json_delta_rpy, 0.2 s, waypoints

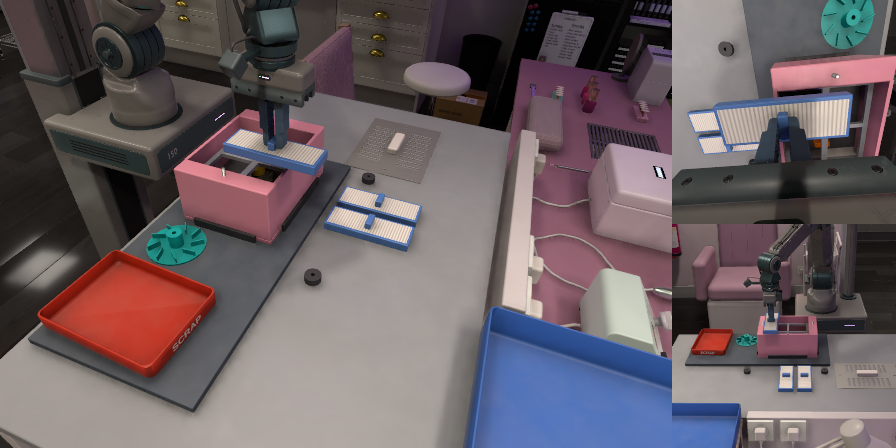R 518 -221 1048, -1 0 -100, -100 1 1, 11. Base. Camera 804 -760 1399, -24 72 -65, 94 35 5

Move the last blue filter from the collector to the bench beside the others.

{"arm": {"position": {"x": 57.7, "y": -3.4, "z": -1.3}, "rotation": {"roll": -0.1, "pitch": -0.3, "yaw": 0.0}, "grip": 0.00}, "base": {"forward": -0.1, "left": 0.0, "turn_left": 0.0}}
